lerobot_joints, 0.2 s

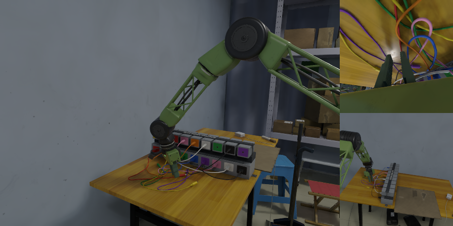R joints 0 54 87 -16 50 139, 932 -54 15, -16 -21 -96, 79 -61 0, 21. Torso joints 574. Base. Camera 457 751 472, 53 -83 -18, -84 -54 1
{"j1.pos": 0.3, "j2.pos": 53.7, "j3.pos": 86.9, "j4.pos": -15.8, "j5.pos": 50.0, "j6.pos": 138.8, "grip.pos": 20, "t1.pos": 574.2, "forward.pos": 0.0, "left.pos": 0.0, "turn_left.pos": 0.0}

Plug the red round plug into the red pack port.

{"j1.pos": 1.1, "j2.pos": 53.6, "j3.pos": 87.3, "j4.pos": -16.1, "j5.pos": 49.6, "j6.pos": 138.1, "grip.pos": 20, "t1.pos": 574.2, "forward.pos": 0.0, "left.pos": -0.1, "turn_left.pos": 0.0}
